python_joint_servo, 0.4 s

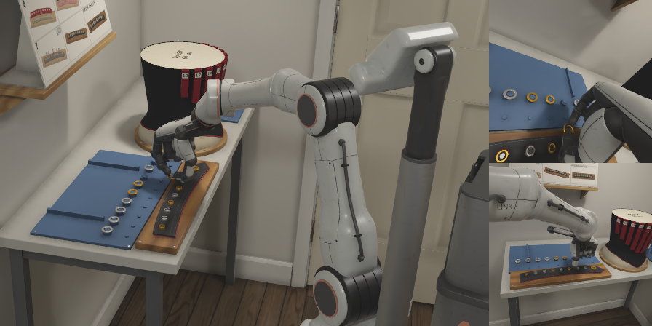R joints 32 14 98 9 35 -38, 651 -306 24, 1 -1 -100, 96 -28 2, 6, tips 25 46 155, 26 83 157, 9 63 89, -15 60 80, -31 59 73. Torso joints 279. Base. Camera -259 1199 955, 38 -81 -45, -89 -45 6
arm.servo_j([0.557, 0.252, 1.719, 0.162, 0.619, -0.662])
arm.gripper.move(0.006)
arm.move_thumb(0.025, 0.046, 0.155)
arm.move_index(0.026, 0.083, 0.157)
arm.move_middle(0.009, 0.063, 0.089)
arm.move_ring(-0.015, 0.060, 0.080)
arm.move_little(-0.031, 0.059, 0.073)
torso.move(0.279)
base.move(0.000, 0.000, 0.000)

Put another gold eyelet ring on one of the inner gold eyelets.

arm.servo_j([0.550, 0.137, 1.864, 0.171, 0.601, -0.660])
arm.gripper.move(0.000)
arm.move_thumb(0.025, 0.052, 0.152)
arm.move_index(0.027, 0.077, 0.154)
arm.move_middle(0.009, 0.064, 0.089)
arm.move_ring(-0.015, 0.061, 0.080)
